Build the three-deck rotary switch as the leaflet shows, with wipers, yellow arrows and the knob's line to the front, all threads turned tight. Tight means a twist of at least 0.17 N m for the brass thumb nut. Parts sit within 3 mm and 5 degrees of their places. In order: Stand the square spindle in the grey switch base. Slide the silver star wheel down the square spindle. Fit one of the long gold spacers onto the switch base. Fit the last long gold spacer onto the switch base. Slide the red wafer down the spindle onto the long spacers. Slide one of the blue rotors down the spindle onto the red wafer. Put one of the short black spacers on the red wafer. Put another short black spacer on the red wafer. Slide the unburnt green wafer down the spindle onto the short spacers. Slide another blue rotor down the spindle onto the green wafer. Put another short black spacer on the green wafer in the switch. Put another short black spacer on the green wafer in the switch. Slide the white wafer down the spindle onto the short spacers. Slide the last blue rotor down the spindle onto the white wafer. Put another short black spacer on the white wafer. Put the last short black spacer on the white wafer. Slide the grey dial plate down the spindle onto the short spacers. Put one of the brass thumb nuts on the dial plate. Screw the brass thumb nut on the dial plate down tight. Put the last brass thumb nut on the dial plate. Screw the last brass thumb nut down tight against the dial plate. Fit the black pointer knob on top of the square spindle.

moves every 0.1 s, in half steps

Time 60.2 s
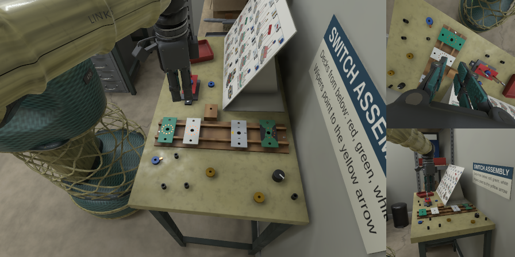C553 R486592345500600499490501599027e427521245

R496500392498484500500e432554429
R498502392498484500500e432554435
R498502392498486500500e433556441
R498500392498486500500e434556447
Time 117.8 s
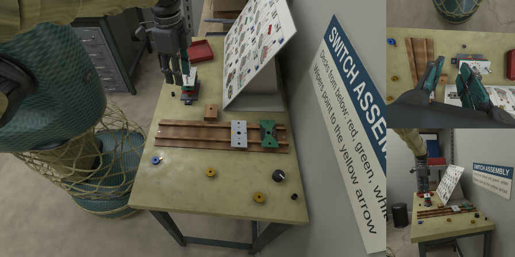C553 R481599369500600499538501593038e436506264

R473522420498538500500e443516436
R473520422498538500500
R473520422498538500500
R473520422498538500500e437526441
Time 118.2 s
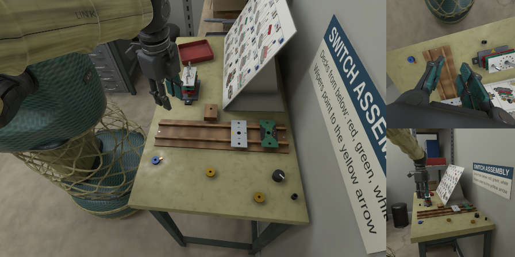C553 R475603351500600499563501578038e422510250

R473520420500538500500e435534439
R473522418498538500500e433538439
R470524415498538500500e429548437
R470532411498538500500e424560434
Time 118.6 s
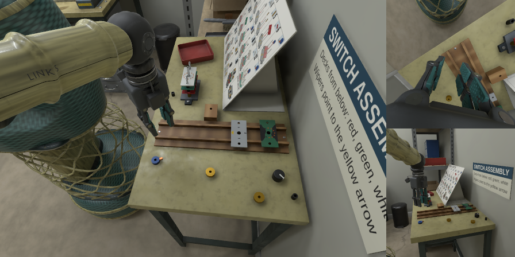C553 R469608333500600499582500557038e407520236

R470540413498534500500e429568437
R479546440498524500500
R491544471498514500500
R497526492
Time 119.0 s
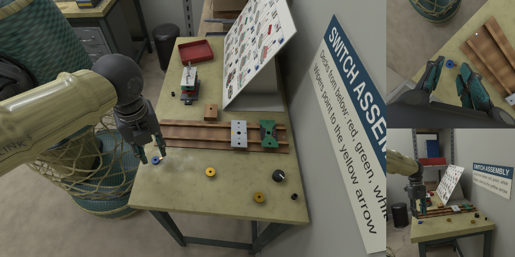C553 R464618320500600500592500540038e396532226

R498506498498502500500
hold
hold
R502518502
